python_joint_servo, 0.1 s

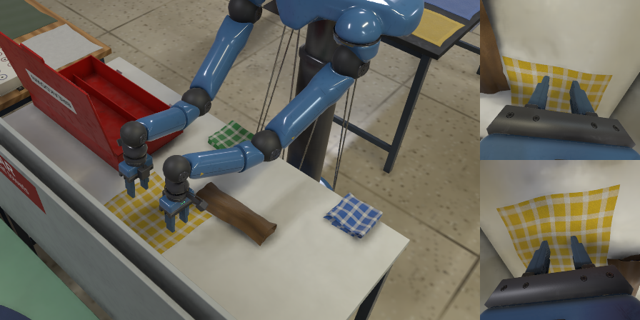R joints -11 50 63 -1 -109 -80, 697 -103 83, 9 0 -100, -100 0 -9, 42. L joints -13 52 60 -1 -107 -78, 698 79 75, 8 0 -100, 100 0 8, 42. Torso joints 589. Base. Camera 1271 811 1305, -52 -45 -72, -67 74 3
right.servo_j([-0.186, 0.881, 1.108, -0.016, -1.903, -1.391])
right.gripper.move(0.042)
left.servo_j([-0.224, 0.899, 1.045, -0.018, -1.867, -1.355])
left.gripper.move(0.042)
torso.move(0.589)
base.move(0.000, 0.000, 0.000)

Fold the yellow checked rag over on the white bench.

right.servo_j([-0.184, 0.903, 1.038, -0.006, -1.880, -1.388])
left.servo_j([-0.224, 0.942, 0.885, -0.016, -1.784, -1.352])
